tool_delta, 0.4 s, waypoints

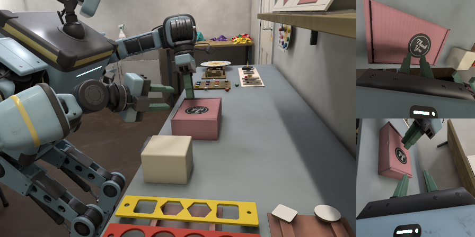R -45 202 687, 78 23 58, 32 -95 -4, 39. L 23 240 837, 8 94 -32, -19 -31 -93, 23. Base. Camera 349, -2 36 93, 100 7 0

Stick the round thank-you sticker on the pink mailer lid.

R500500500500499500521 L484447437499500501537
